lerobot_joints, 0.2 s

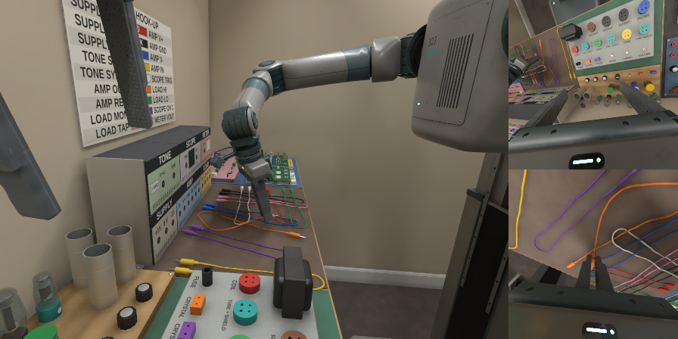R joints 82 19 -108 101 -86 81 57, 472 -68 46, -28 -13 -95, 42 -91 0, 10. L joints 123 58 -126 91 -56 73 -162, 616 385 314, 3 -33 -94, 9 94 -33, 128. Torso joints 759. Base. Camera 463 610 367, 6 -96 -28, -100 -8 3
{"right_j1.pos": 82.2, "right_j2.pos": 18.9, "right_j3.pos": -108.1, "right_j4.pos": 100.8, "right_j5.pos": -86.3, "right_j6.pos": 80.7, "right_j7.pos": 56.6, "right_grip.pos": 8, "left_j1.pos": 122.8, "left_j2.pos": 58.0, "left_j3.pos": -125.9, "left_j4.pos": 90.8, "left_j5.pos": -56.2, "left_j6.pos": 73.2, "left_j7.pos": -161.9, "left_grip.pos": 100, "t1.pos": 759.3, "forward.pos": 0.0, "left.pos": 0.0, "turn_left.pos": 0.0}

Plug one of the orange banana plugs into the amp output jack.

{"right_j1.pos": 83.2, "right_j2.pos": 18.3, "right_j3.pos": -109.2, "right_j4.pos": 99.7, "right_j5.pos": -87.8, "right_j6.pos": 82.9, "right_j7.pos": 43.7, "right_grip.pos": 0, "left_j1.pos": 122.8, "left_j2.pos": 58.0, "left_j3.pos": -125.9, "left_j4.pos": 90.8, "left_j5.pos": -56.2, "left_j6.pos": 73.2, "left_j7.pos": -161.9, "left_grip.pos": 100, "t1.pos": 759.4, "forward.pos": 0.0, "left.pos": 0.0, "turn_left.pos": 0.0}
